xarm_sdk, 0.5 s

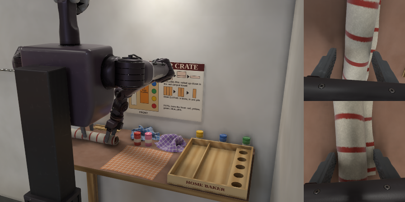R 462 95 32, 0 34 -94, 100 0 0, 63. L 448 221 52, 21 0 -98, 98 -1 21, 60. Base. Camera -828 -661 672, 89 35 -28, 37 -93 0
right.set_servo_cartesian([462.5, 95.2, 32.1, -180.0, -20.1, 90.1])
right.set_gripper_position(487)
left.set_servo_cartesian([448.1, 221.3, 52.1, 168.0, -0.1, 89.4])
left.set_gripper_position(462)
base.move(0.0, 0.0, 0.0)

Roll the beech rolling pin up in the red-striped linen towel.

right.set_servo_cartesian([462.3, 95.3, 32.1, -180.0, -20.1, 90.1])
left.set_servo_cartesian([445.4, 221.4, 41.3, 151.0, -0.1, 89.5])
